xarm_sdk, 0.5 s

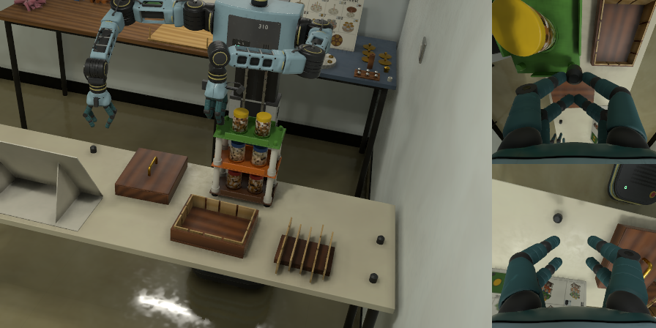R 386 -500 156, -1 1 -100, -21 98 1, 38, tips 19 -27 131, 19 27 131, -19 27 131, -19 -27 130. L 483 -41 329, 0 1 -100, 100 -3 0, 19, tips 19 18 131, 19 -17 131, -19 -6 127, -19 7 127. Base. Camera 2050 323 1247, -82 -13 -56, -21 97 9
right.set_servo_cartesian([386.1, -499.6, 155.8, 179.3, -0.5, -168.1])
right.set_gripper_position(290)
right.move_thumb(19.0, -27.3, 130.8)
right.move_index(18.6, 27.0, 130.8)
right.move_middle(-18.6, 26.9, 130.6)
right.move_ring(-18.6, -27.1, 130.5)
left.set_servo_cartesian([482.7, -40.9, 328.7, -179.8, -0.6, 88.4])
left.set_gripper_position(146)
left.move_thumb(18.6, 17.9, 130.9)
left.move_index(18.6, -17.5, 131.0)
left.move_middle(-18.6, -6.3, 127.0)
left.move_ring(-18.6, 6.8, 127.3)
base.move(0.0, 0.0, 0.0)

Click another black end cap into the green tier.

right.set_servo_cartesian([382.9, -550.6, 75.3, 180.1, -0.1, -178.3])
right.set_gripper_position(294)
right.move_thumb(19.0, -27.5, 130.8)
right.move_index(18.6, 27.3, 130.9)
right.move_middle(-18.6, 27.2, 130.6)
right.move_ring(-18.6, -27.4, 130.5)
left.set_servo_cartesian([480.1, -45.5, 308.7, -179.9, -0.1, 91.6])
left.set_gripper_position(32)
left.move_thumb(18.6, 8.2, 127.9)
left.move_index(18.6, -1.7, 124.4)
left.move_middle(-18.6, -3.3, 125.4)
left.move_ring(-18.6, 3.1, 126.1)
base.move(-0.1, 0.0, 0.0)
